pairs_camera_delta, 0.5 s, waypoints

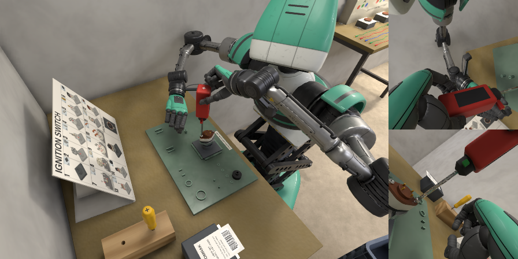R -62 13 842, -19 96 21, 23 25 -94, 2, tips 17 34 107, 18 59 108, 6 43 74, -10 40 66, -21 39 59. L 31 -104 708, -76 35 55, -16 72 -67, 36, tips 16 -20 124, 24 -71 125, 7 -71 124, -10 -43 56, -22 -42 51. Base. Camera 745, 0 -67 -74

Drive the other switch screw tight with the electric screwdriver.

R: position x=+0 y=+0 z=+0 grip=-1 thumb thumb_x=+0 thumb_y=+0 thumb_z=+0 index index_x=+0 index_y=+0 index_z=+0 middle middle_x=+0 middle_y=+0 middle_z=+0 ring ring_x=+0 ring_y=+0 ring_z=+0 little little_x=+0 little_y=+0 little_z=+0 | L: position x=+0 y=+4 z=+5 rotation rx=-0.1 ry=+0.2 rz=-0.1 grip=-15 thumb thumb_x=+4 thumb_y=-36 thumb_z=-12 index index_x=-2 index_y=+18 index_z=-5 middle middle_x=-1 middle_y=+16 middle_z=-6 ring ring_x=+0 ring_y=+0 ring_z=+0 little little_x=+0 little_y=+0 little_z=+0 | base forward=+0 left=+0 turn_left=+0.0
